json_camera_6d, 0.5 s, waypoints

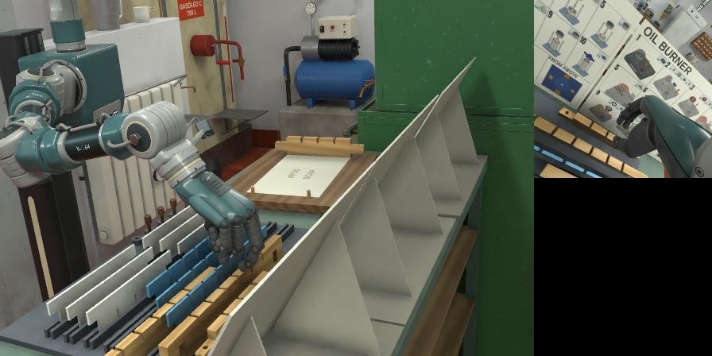R -48 118 931, 7 93 35, 89 10 -44, 21, tips 15 29 125, 23 65 125, 6 65 125, -10 40 66, -21 39 59. Base. Camera 551, -7 -94 -34
{"arm": {"position": [-0.048, 0.118, 0.931], "rotation": [0.447, -0.341, 0.827, 0.892, 0.100, -0.441], "gripper": 0.021, "thumb": [0.015, 0.029, 0.125], "index": [0.023, 0.065, 0.125], "middle": [0.006, 0.065, 0.125], "ring": [-0.010, 0.040, 0.066], "little": [-0.021, 0.039, 0.059]}, "base": [0.000, 0.000, 0.000]}

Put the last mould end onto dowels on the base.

{"arm": {"position": [-0.040, 0.182, 0.954], "rotation": [0.440, -0.336, 0.833, 0.895, 0.086, -0.438], "gripper": 0.021, "thumb": [0.015, 0.030, 0.125], "index": [0.024, 0.064, 0.125], "middle": [0.006, 0.064, 0.125], "ring": [-0.010, 0.040, 0.066], "little": [-0.021, 0.039, 0.059]}, "base": [0.000, 0.000, 0.000]}
